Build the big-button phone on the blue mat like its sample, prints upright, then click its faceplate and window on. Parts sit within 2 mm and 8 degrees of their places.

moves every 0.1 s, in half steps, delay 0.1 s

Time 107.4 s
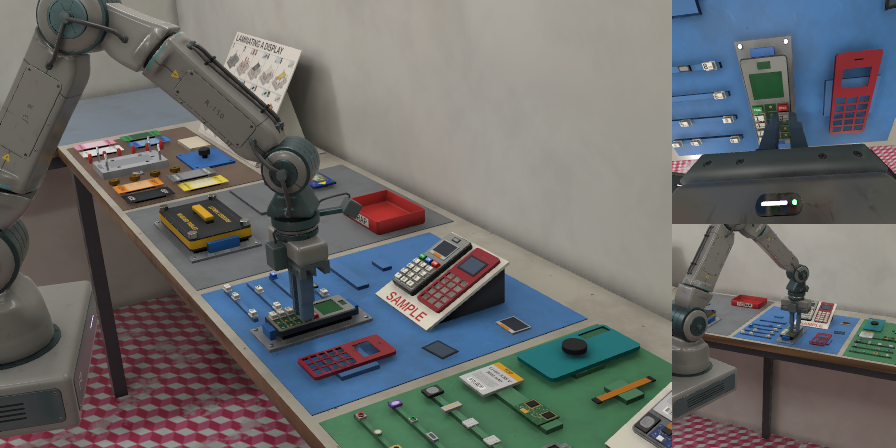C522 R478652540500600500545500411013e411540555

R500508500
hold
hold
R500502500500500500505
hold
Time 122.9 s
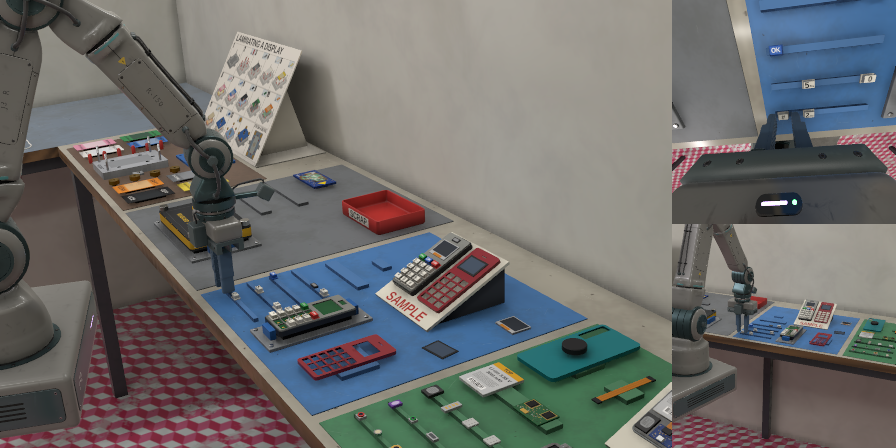C522 R444657580500600500545500411012e390531564

hold
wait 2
R503484495
R509468487
R523460461
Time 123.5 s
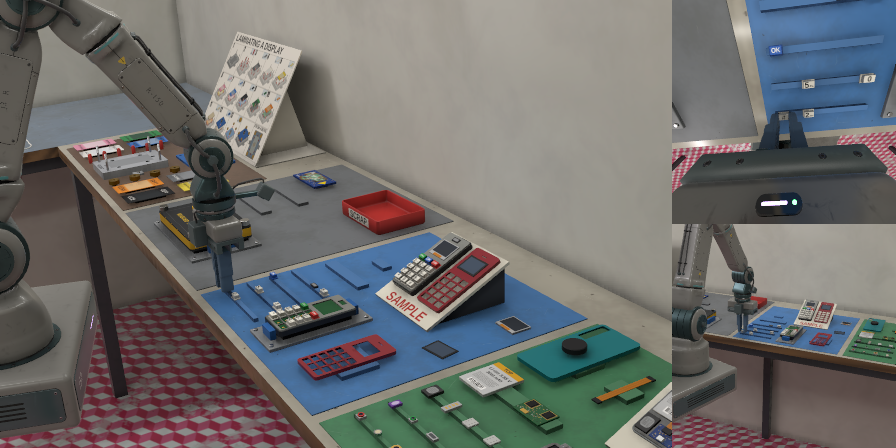C522 R444655579500600500545500411013e388530562

R539464434
R548478415
R553492408
R554500406
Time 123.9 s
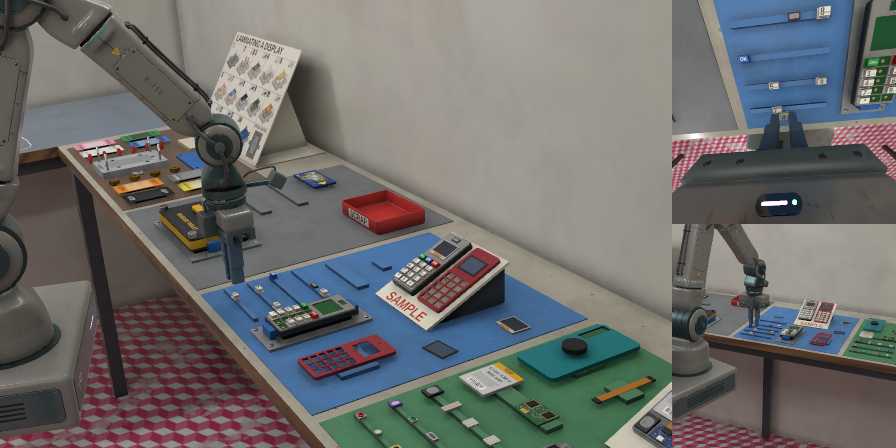C522 R453649565500600500545500411013e390530557

R555500407
R550502413
R544504423
R535506437
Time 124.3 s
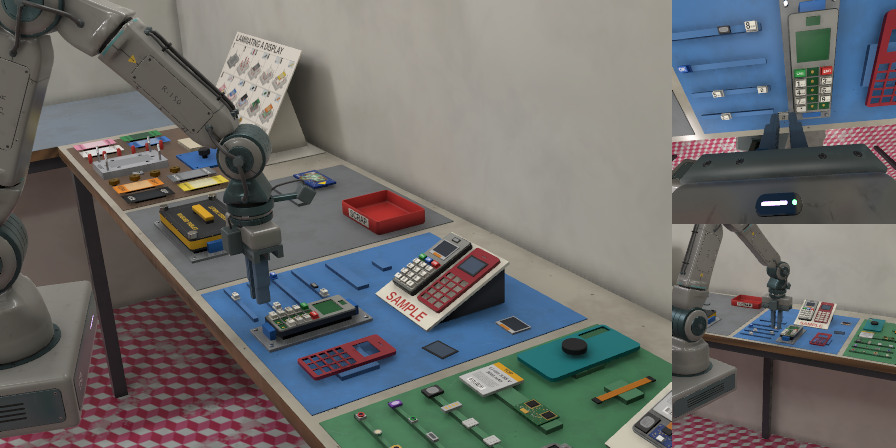C522 R463649547500600500545500411013e397533554

R529510451
R519512470
R511512485
R503508495
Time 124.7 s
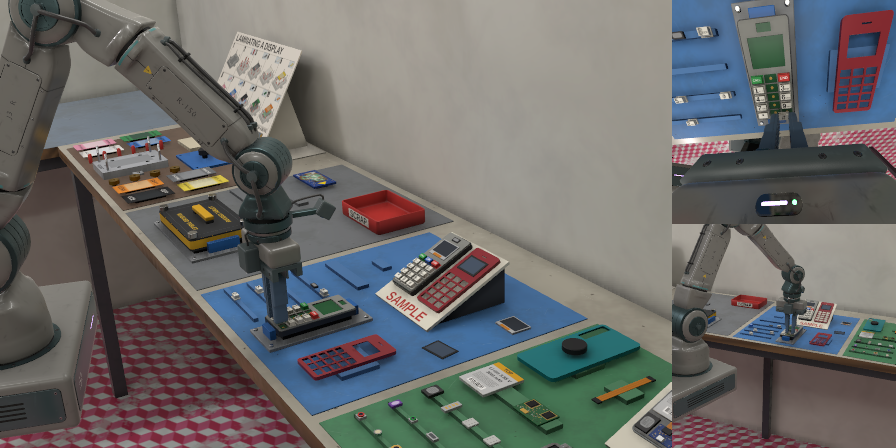C522 R469651536500600500545500411013e404536551

R500502498
hold
hold
hold
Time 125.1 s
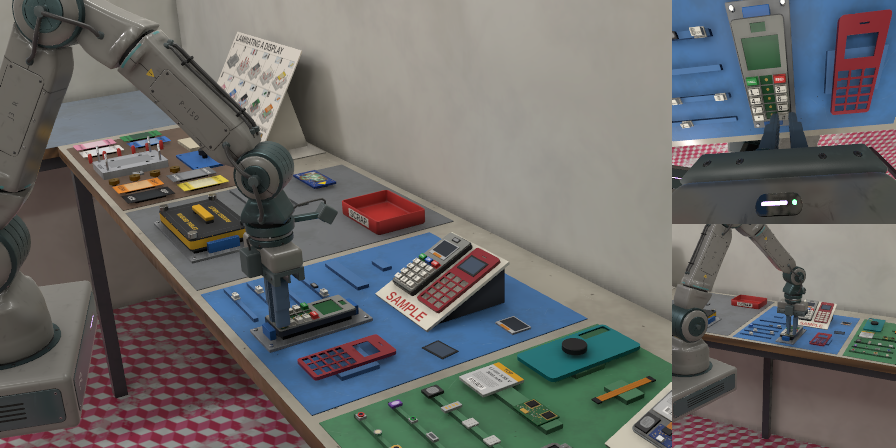C522 R470652535500600500545500411013e405536551

R500502500
R500506500
R500508500
R500508500
hold
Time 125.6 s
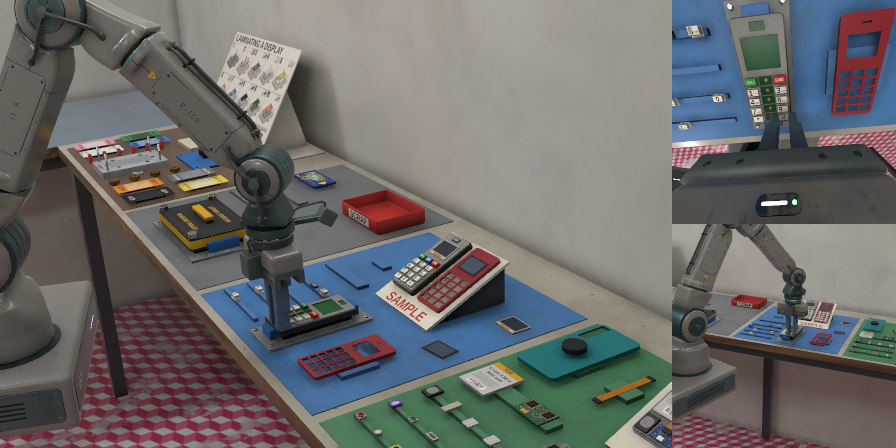C522 R470653535500600500545500411013e405536551

hold
R500502500500500500505
hold
hold
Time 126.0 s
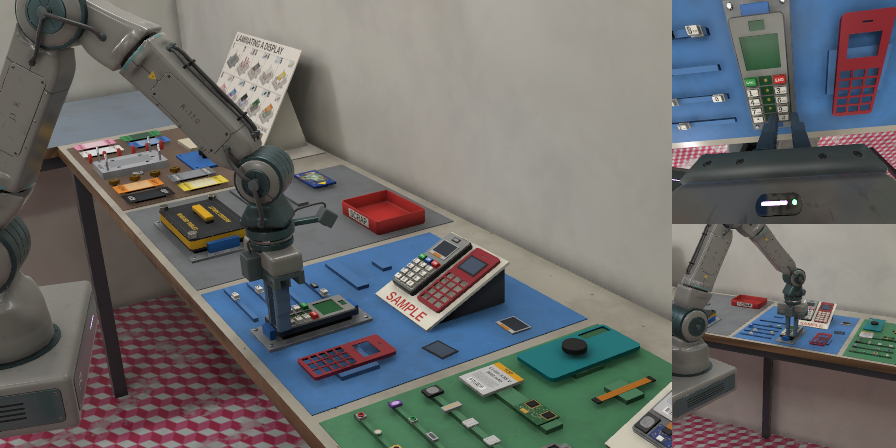C522 R470653535500600500545500411018e406537551

hold
R500496500
R500494500
R500490500500494500500
R500486502500488500500
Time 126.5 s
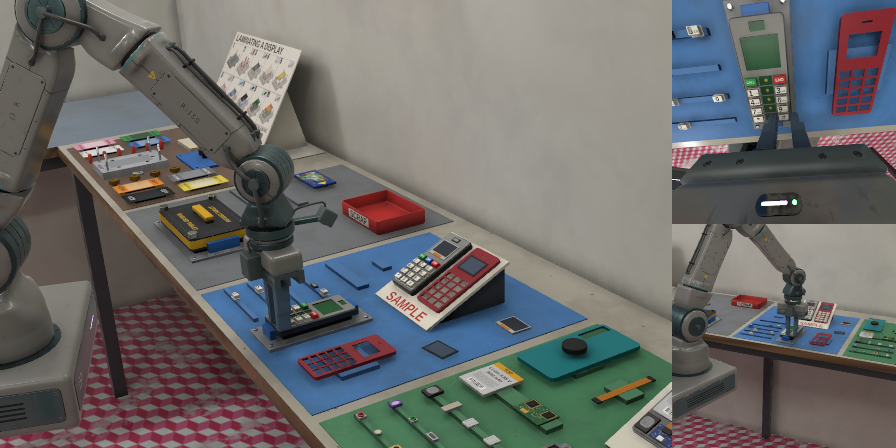C522 R470653535500600500545500411018e405536551

R499480504500480500500
R498478509500474500500
R498478515500470500500
R497478519500468500500
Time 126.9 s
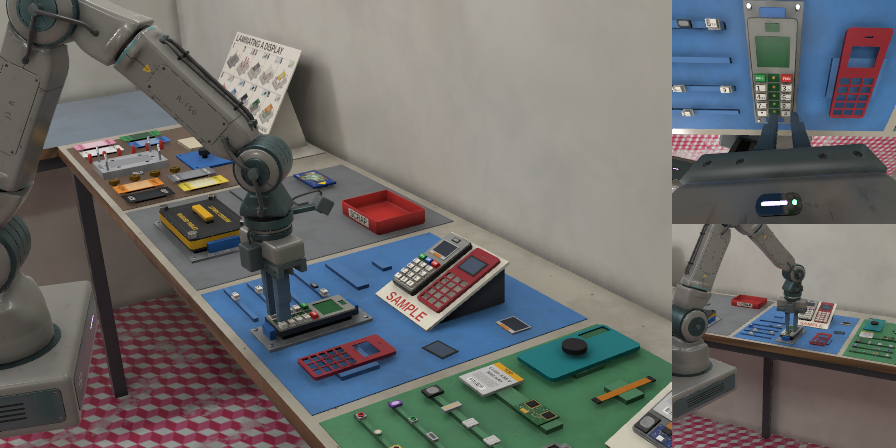C522 R469648537500600500559499420018e402535550

R497480528500466500500
R496484532500464500500
R497490538500464500500
R495496538500464500500
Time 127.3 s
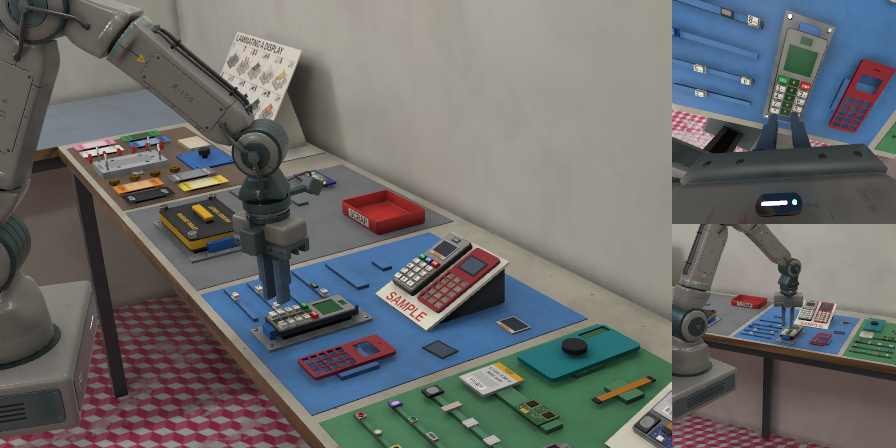C522 R469645542500600499576499435018e399533551

R495500538500462502500
R497500536500462500500
R496502534500462500500
R496504532500462500500
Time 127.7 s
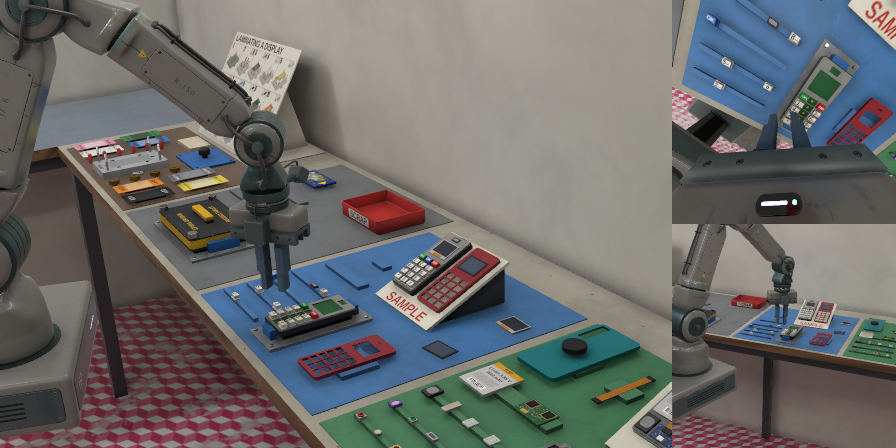C522 R468644550500600499591499459018e398533552

R497508530500464500500
R496512526500462500500e505502511
R497516521500462500500
R499518519500464500500
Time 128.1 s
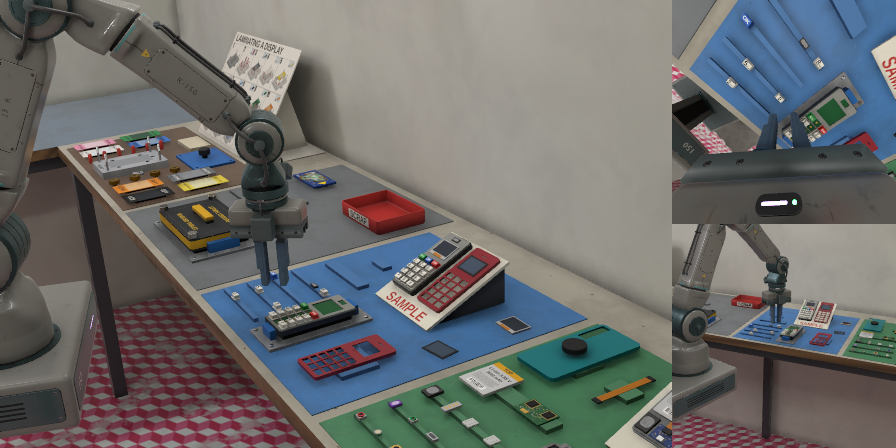C522 R467646557500600499599500487018e398533553

R497518513502464500500
R498516509502466500500
R500516506500466500500
R499516504500468500500
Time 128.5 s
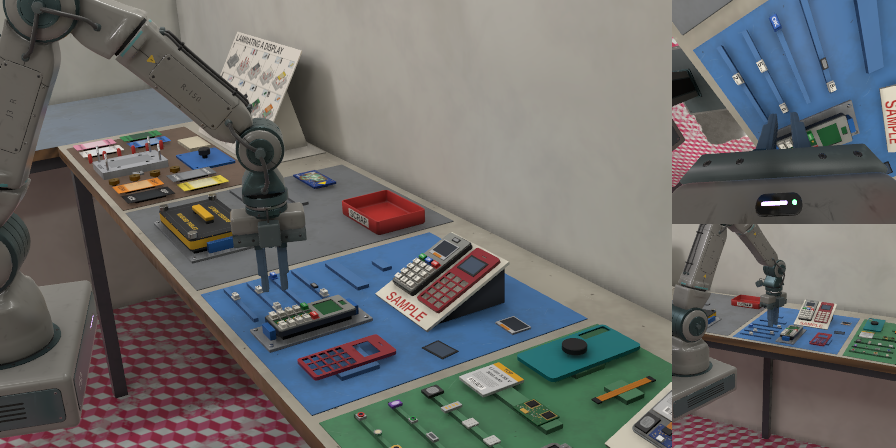C522 R467649560501600500599499514018e400534554

R499514502500470500500
R500510500500472500500
R500508502500476500500
R500508502500484500500
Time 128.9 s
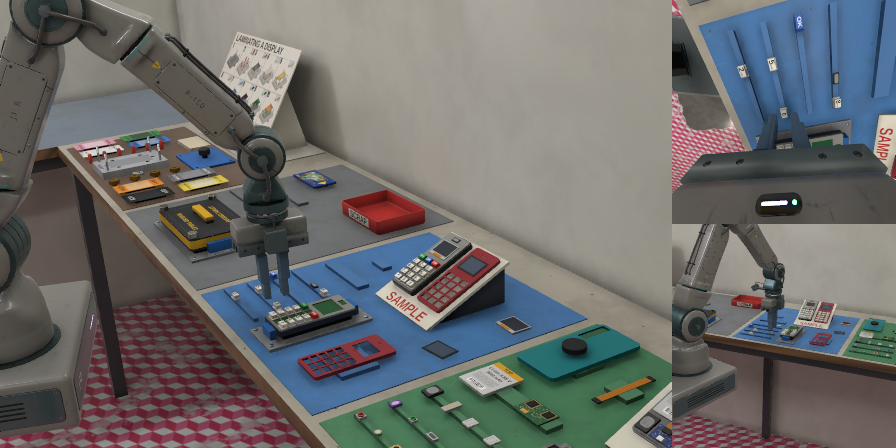C522 R467653561500600500593500537018e403535553

R500506500
R500504500500498500500
hold
hold
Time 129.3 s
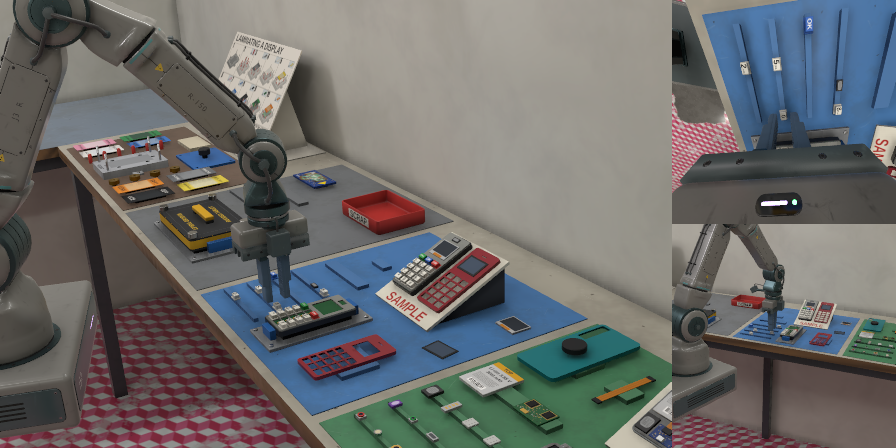C522 R467654561500600500590500544018e404535552

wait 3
R500508498500498500500
R500516498500496500500
R500516498
R500510500
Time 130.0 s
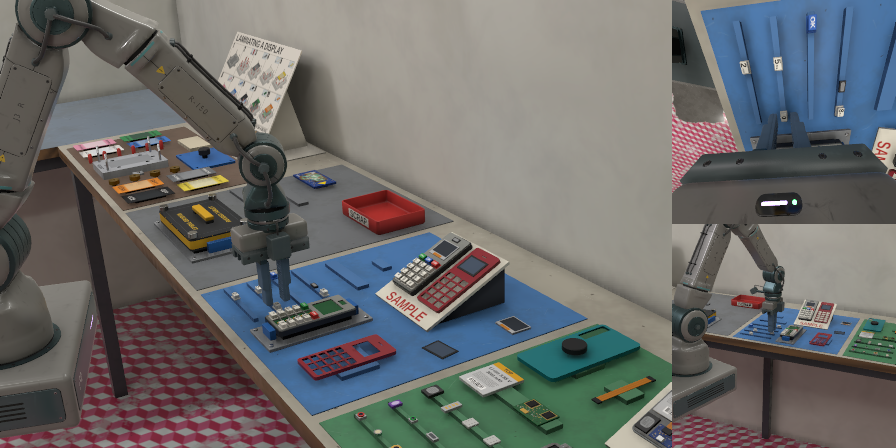C522 R467656561500600500589500545018e405536552

R500504500
hold
R500500500500500500490
hold
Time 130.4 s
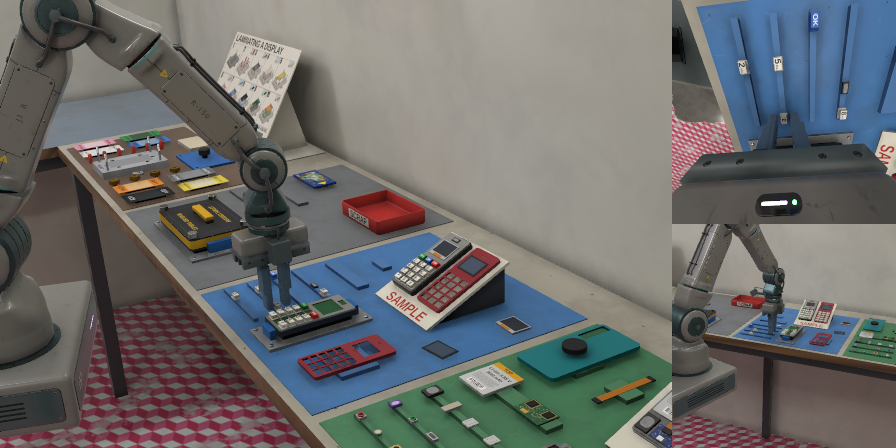C522 R467657561500600500589500546018e406536552

hold
hold
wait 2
R500484498
R500470492
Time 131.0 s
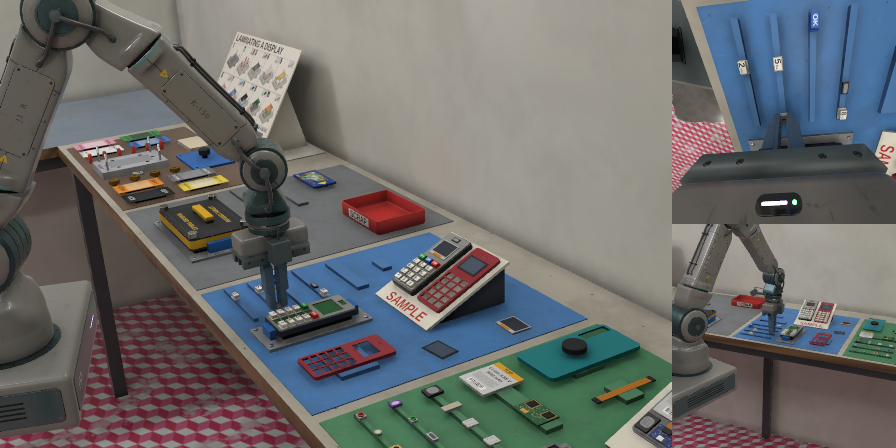C522 R467657560500600500589500546008e406536552

R503458470
R505458447
R507472432
R507492430
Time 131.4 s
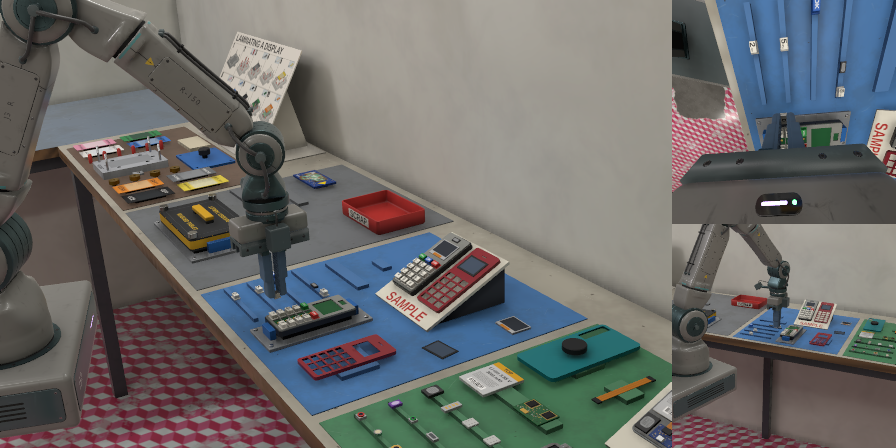C522 R468648550500600500589500546008e400534549

R505508441
R503514454
R503516472
R503516487
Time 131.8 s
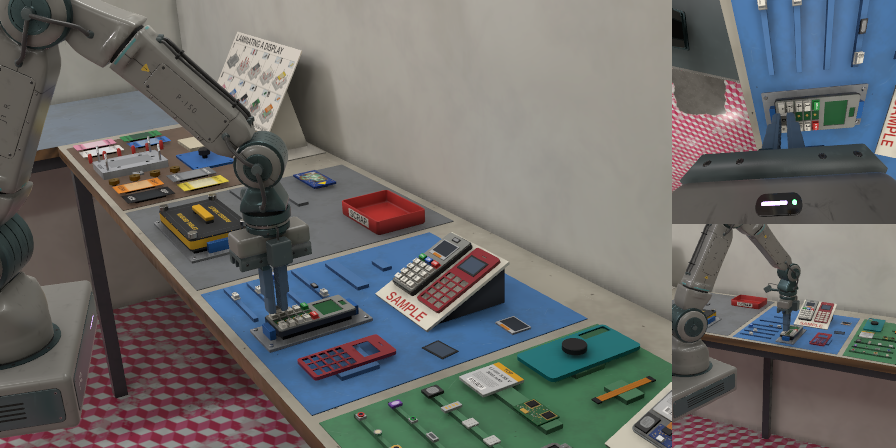C522 R468650541500600500589500545008e402535545

hold
hold
hold
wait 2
R500504500
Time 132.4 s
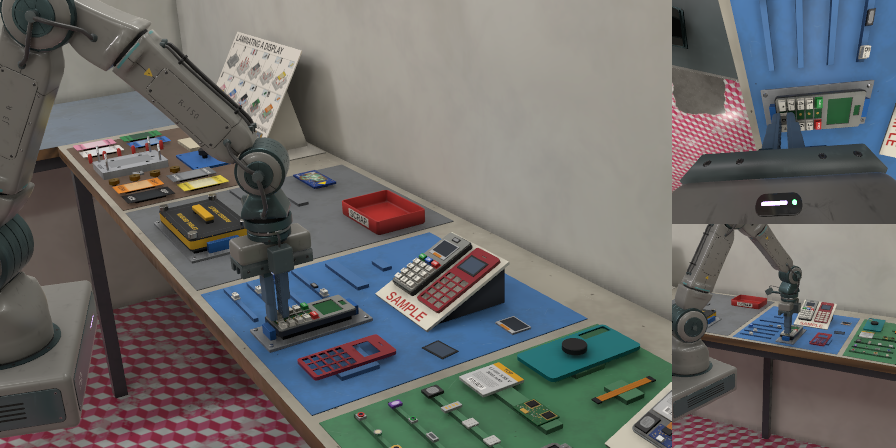C522 R469651540500600500589500545008e403535545

R500506500
R500508500
R500508500
hold
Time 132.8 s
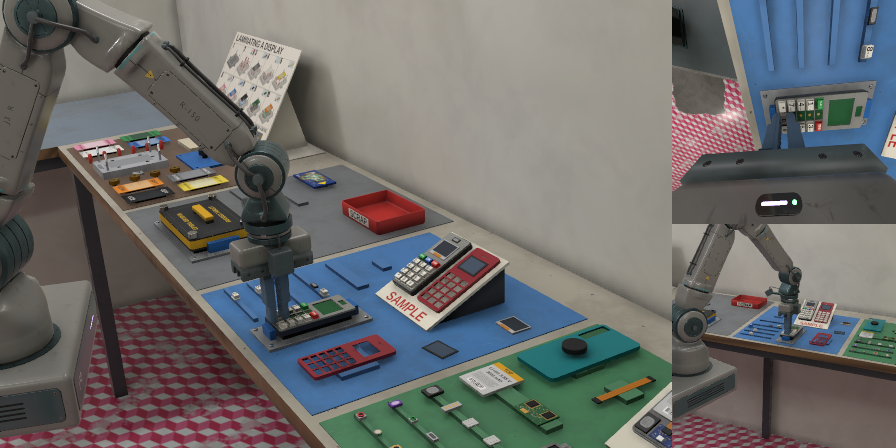C522 R469653540500600500589500545008e404536545

hold
hold
R500502500500500500504
hold
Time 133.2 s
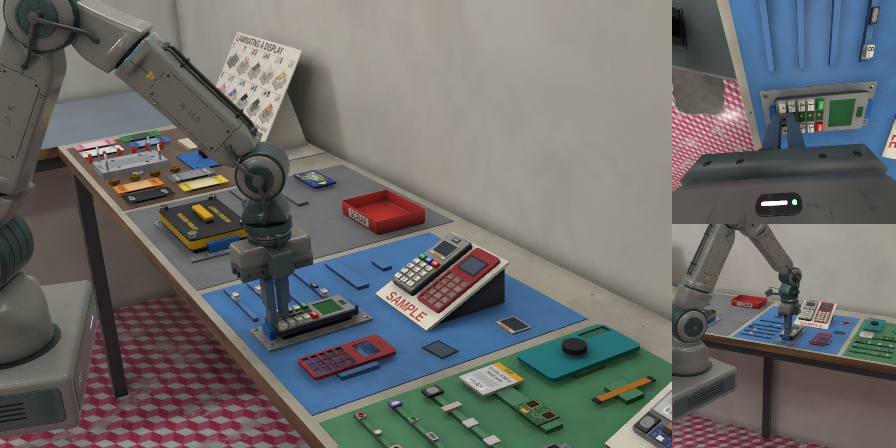C522 R469653540500600500589500546009e404536545

hold
hold
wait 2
R500492500
R499484502
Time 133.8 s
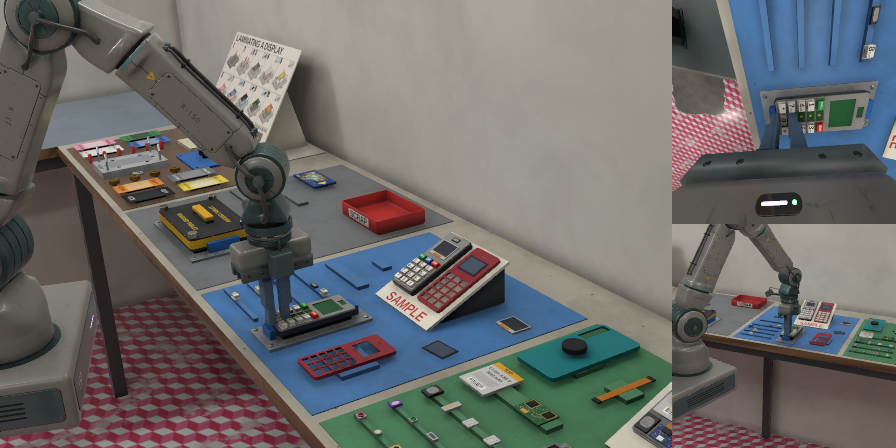C522 R469653540500600500589500545012e404536545

R495480520
R490480542
R482484567
R476490585500500500503
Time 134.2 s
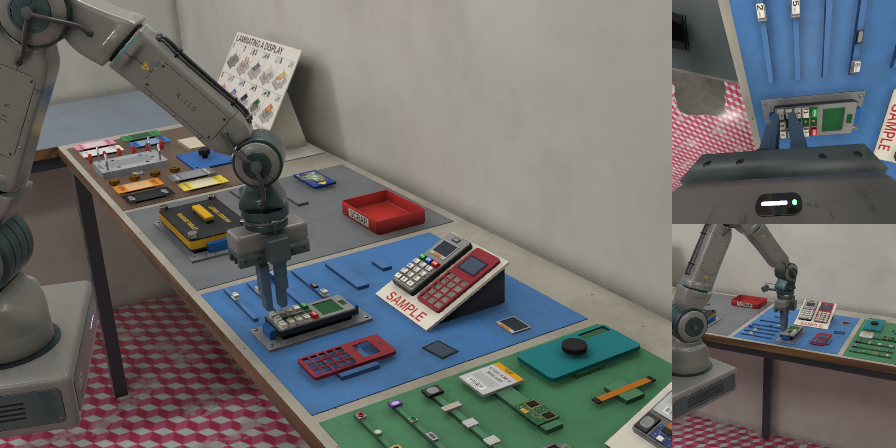C522 R467649546500600499589500545012e401534546

R474496593
R474500591
R478506582
R479512571
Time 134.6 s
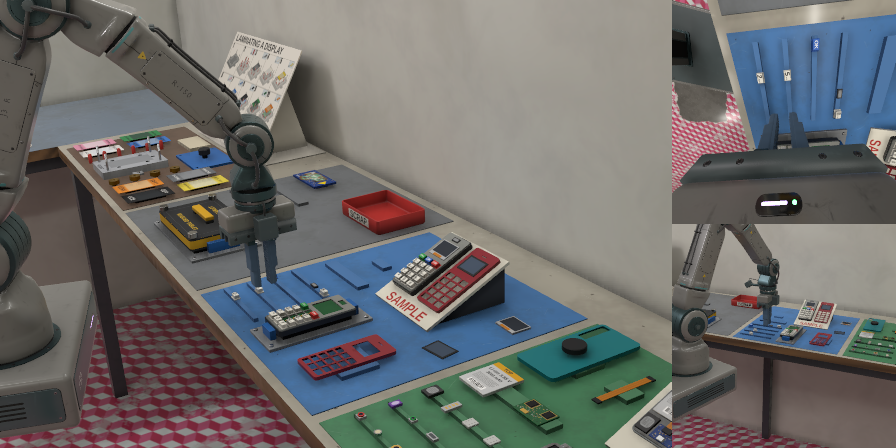C522 R462648566501600499589500545015e397532552

R485518555
R490520540
R493520522
R496516509
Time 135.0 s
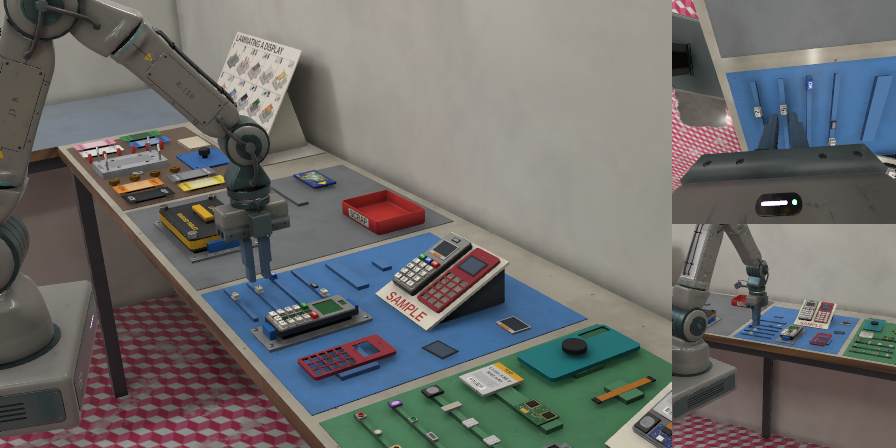C522 R459652577500600499589500546015e398533557

R500510502
R500504500
hold
hold
hold
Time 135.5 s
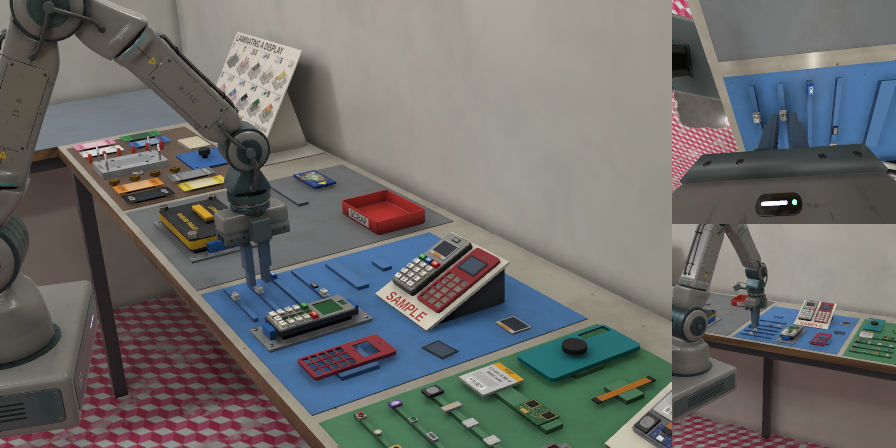C522 R459654577500600500589500546015e400534557

R500508498
R499514496
R499514496
R500510498
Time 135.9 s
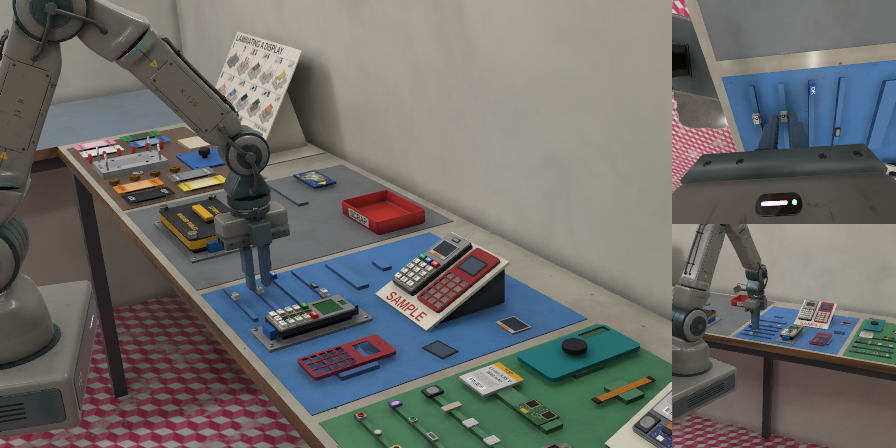C522 R458656577500600500589500546015e401535557

hold
hold
R502500500500500500493
hold
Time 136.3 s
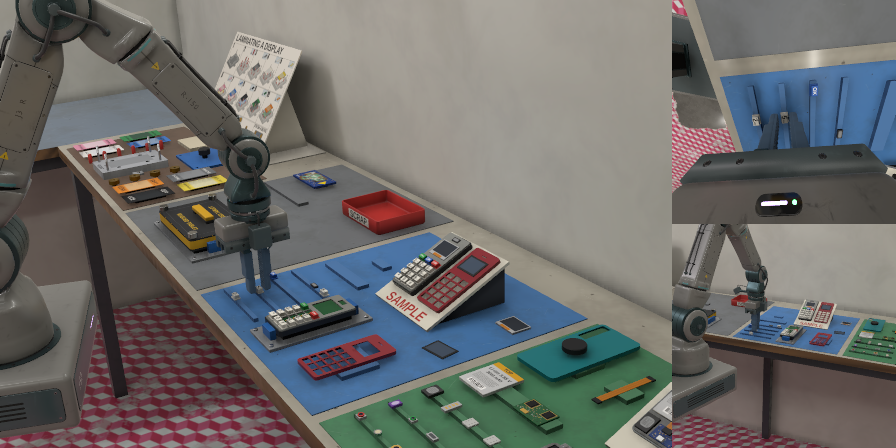C522 R458657577500600500589500546015e401535557

R500500500
hold
hold
hold
R501482498
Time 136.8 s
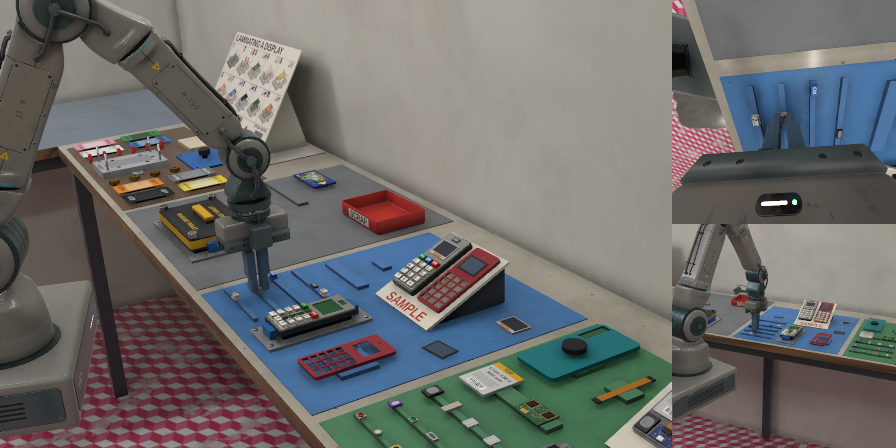C522 R458657577500600500589500546008e402535557

R506462490
R516450465
R529450437
R540466415
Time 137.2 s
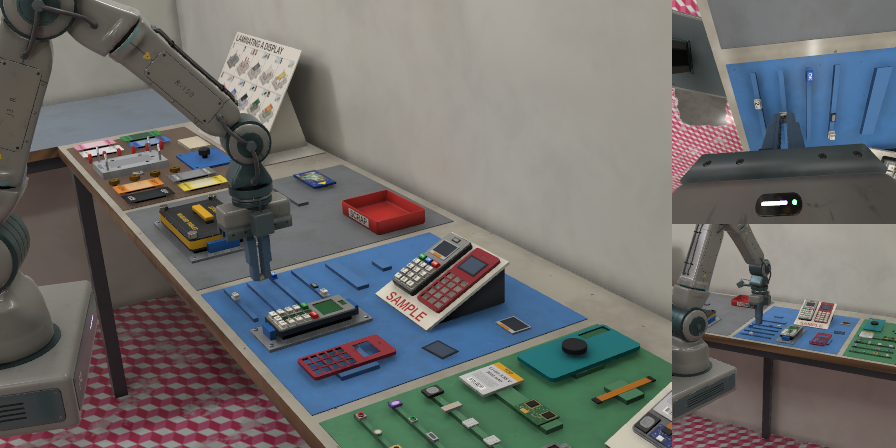C522 R462648569500600500589500545008e397532554

R544486406
R544500406e526512479
R540508415
R531518434
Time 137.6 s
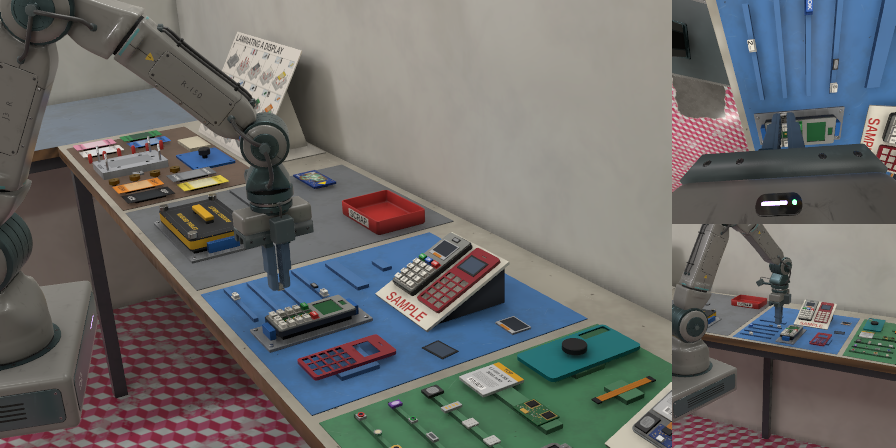C522 R470646552500600500589500545008e400534550

R522524451
R513524472
R505518488
R501510498
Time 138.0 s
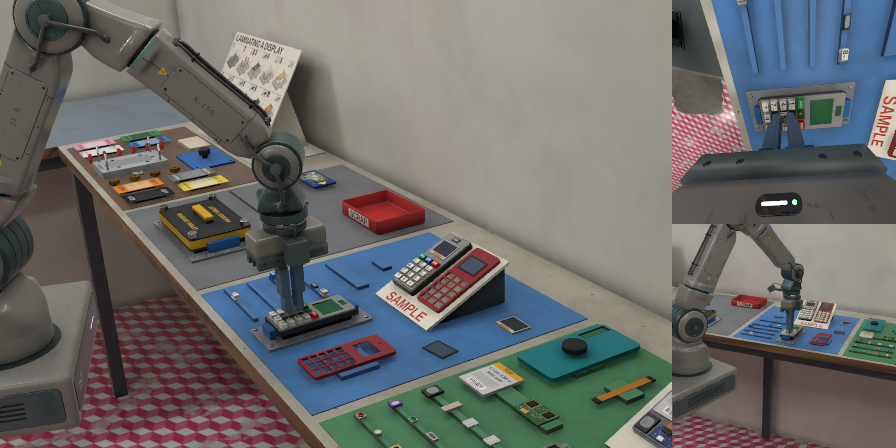C522 R474651543500600500589500545008e406537546

hold
hold
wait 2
R500504500
R500508500
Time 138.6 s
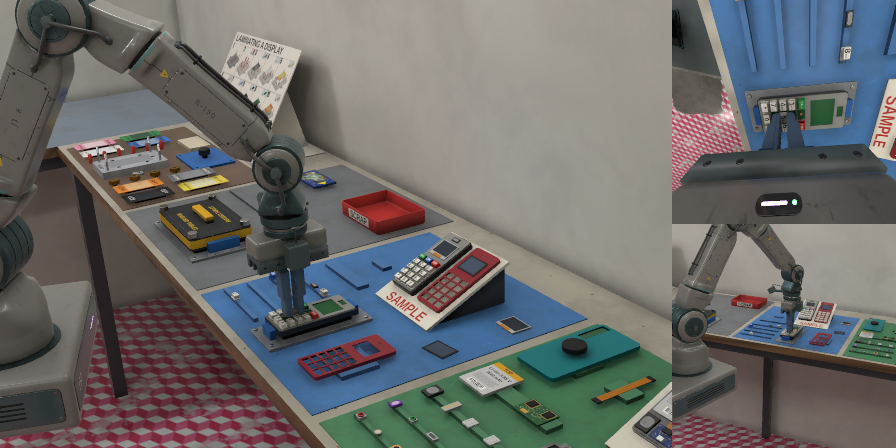C522 R474652543500600500589500545008e407537546

R500508500
R500506500
R500504500
hold
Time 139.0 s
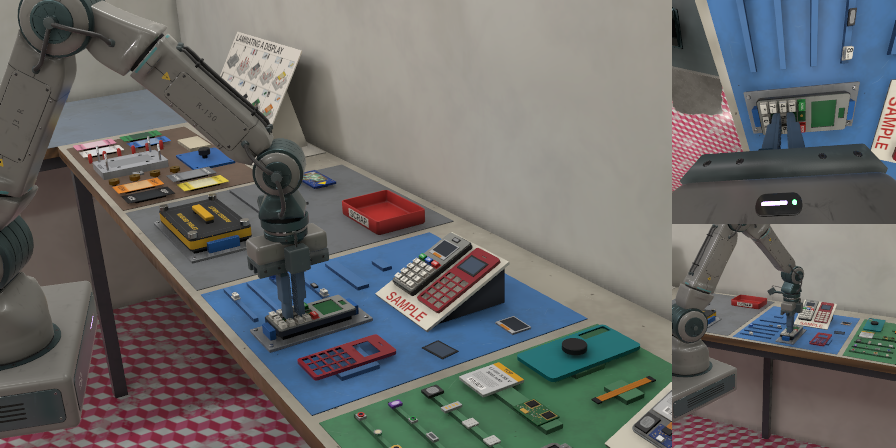C522 R474653543500600500589500545008e408538546

hold
R500500500
hold
hold
hold
R500500500500500500504
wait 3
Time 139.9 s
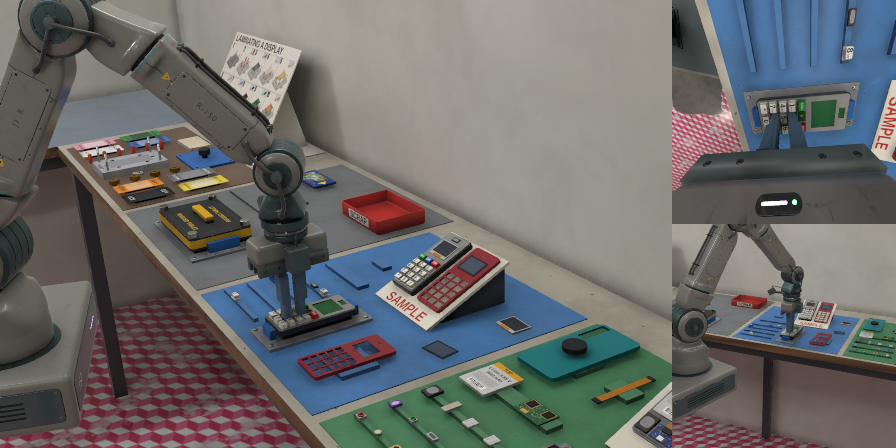C522 R474653543500600500589500545012e408538546

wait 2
R500494500
R499488502
R497482519
R492480541
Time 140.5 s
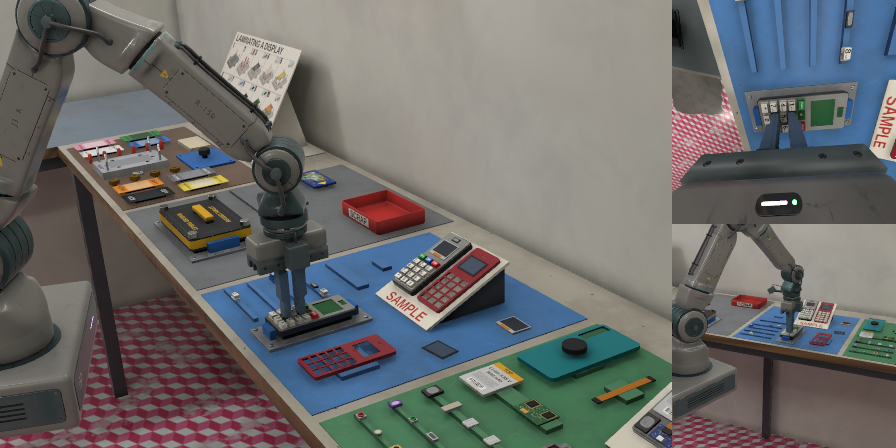C522 R474651543500600500589500545012e407537546

R484484566
R480490584500500500503
R478496592
R477500597
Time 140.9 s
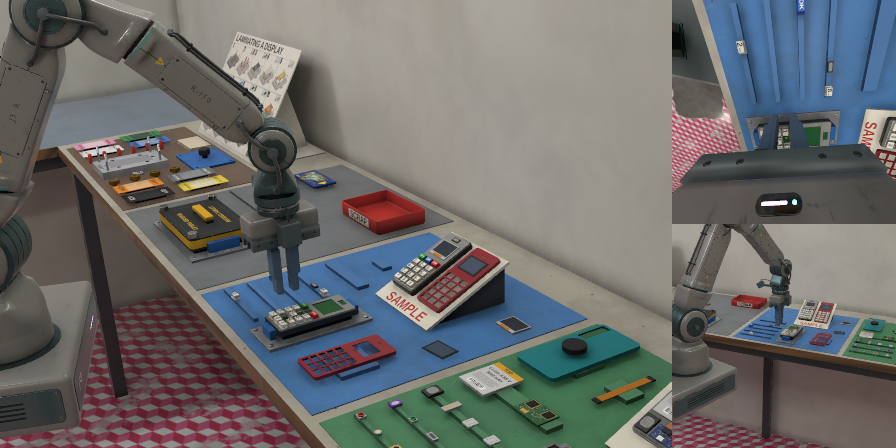C522 R471648558500600499589500545015e403535550

R477500595
R478502590
R482506581
R485510572
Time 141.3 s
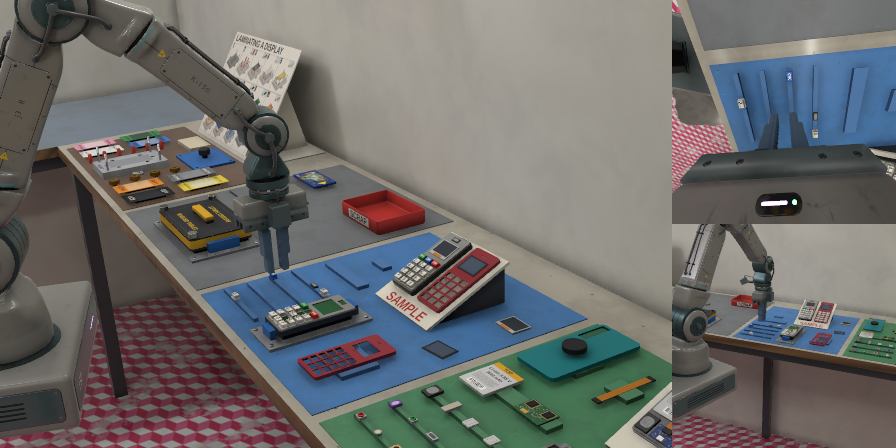C522 R466649579501600499589500546015e401535557

R487516555
R491522537
R495522522
R499516511
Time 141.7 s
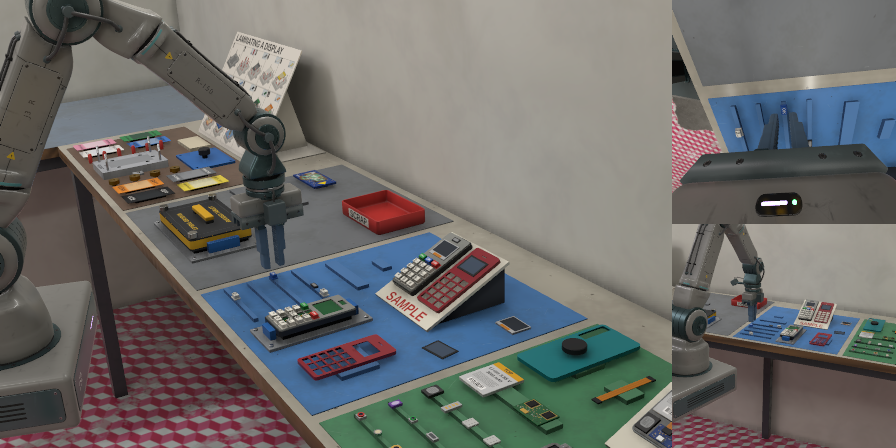C522 R464653589500600499589500545015e403536562

R499508502
hold
hold
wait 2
R500508498
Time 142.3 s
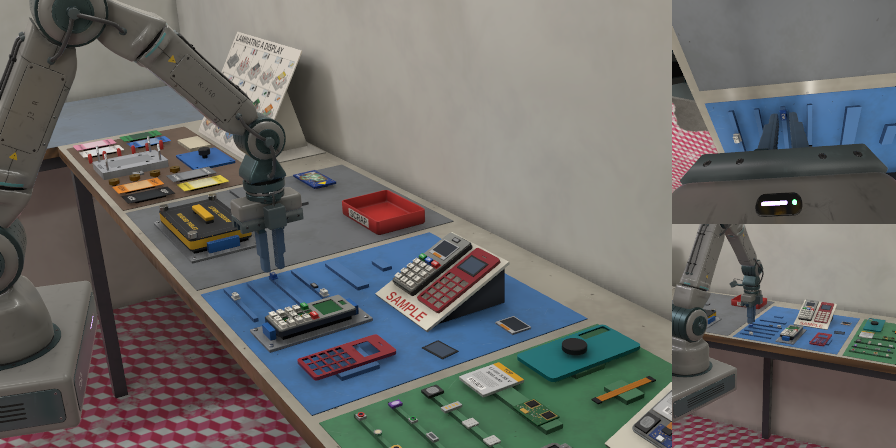C522 R464654590500600500589500546015e405537563

R499516496
R500514498
R500508500
R500504500
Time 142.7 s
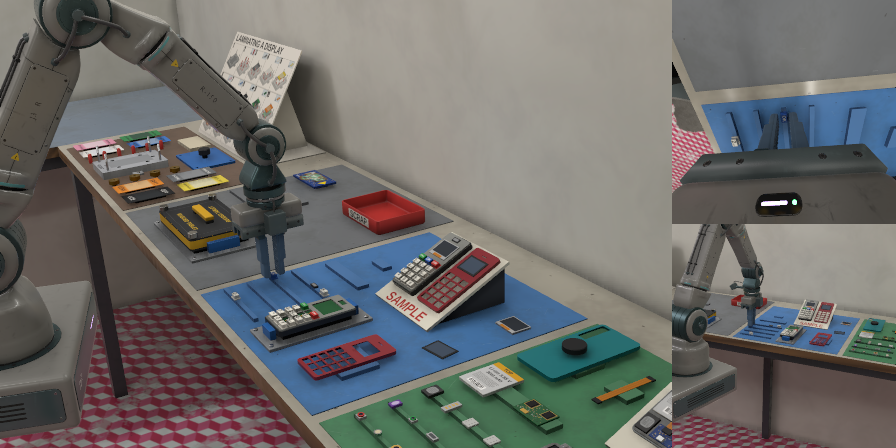C522 R464657590500600500589500546015e406538563

hold
hold
R500500500500500500493
hold
hold
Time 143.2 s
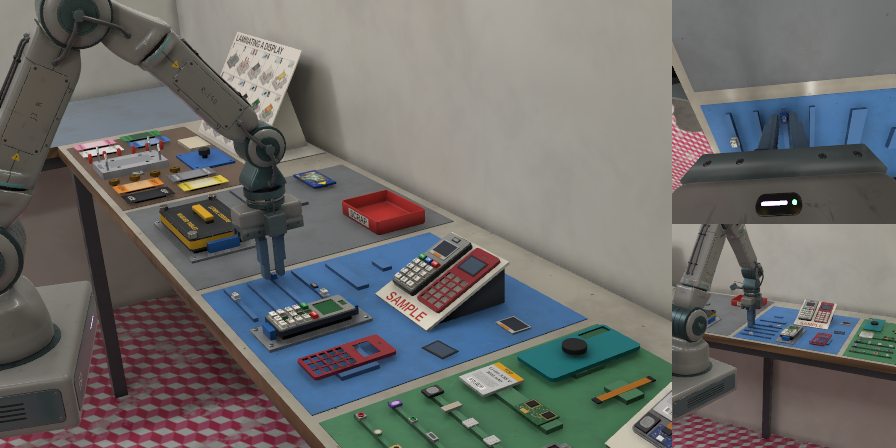C522 R464657590500600500589500546013e406538563

hold
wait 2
R501482498
R504464491
R512452466
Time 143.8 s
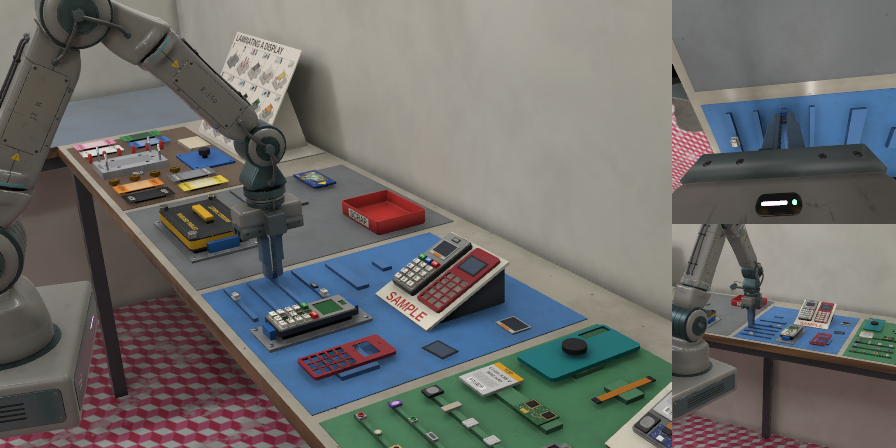C522 R464655589500600500589500546008e404537562

R523450438
R532464415
R536482406
R537494402
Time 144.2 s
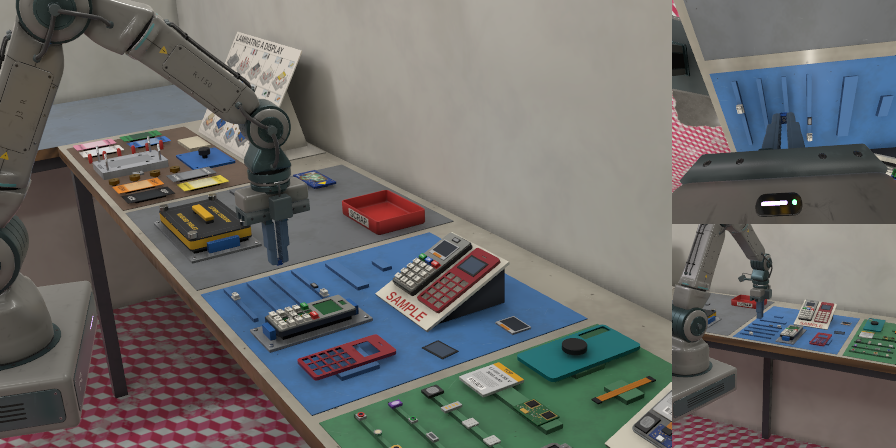C522 R468646578501600500589500546008e401535557

R536500400
R536506406
R531512420
R525518436e523512486
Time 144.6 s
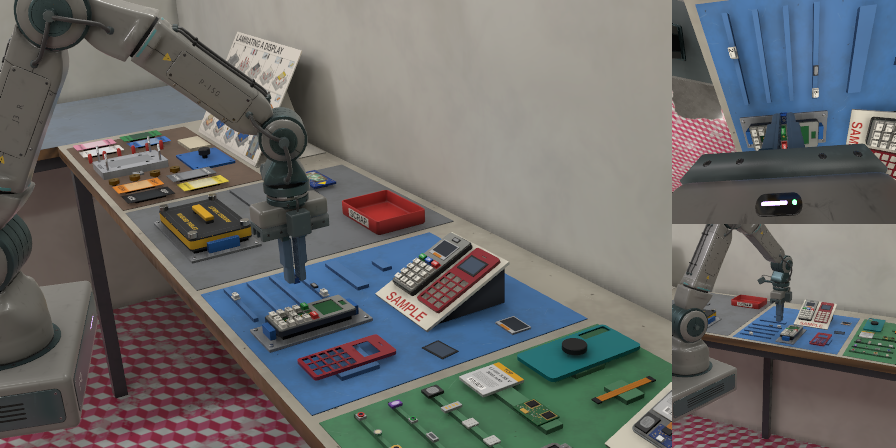C522 R476646557500600500589500546008e405536550

R517522452
R511522477
R503518489
R501510498
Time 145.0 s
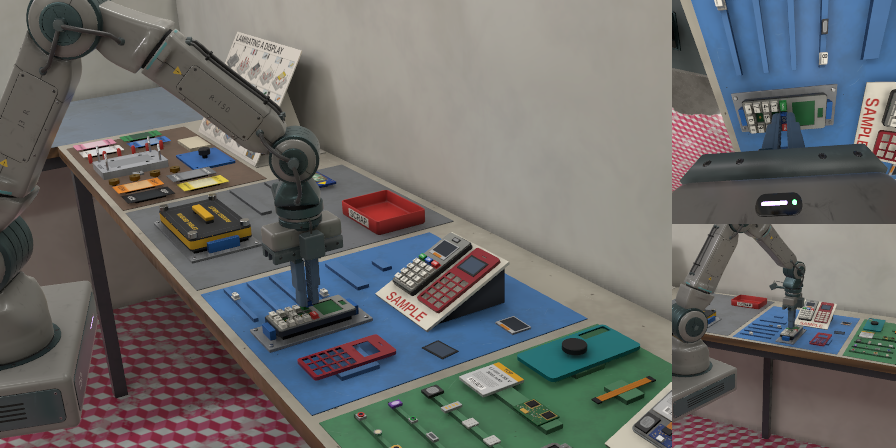C522 R480651546500600500589500546008e411539547

hold
hold
hold
hold
R500504500
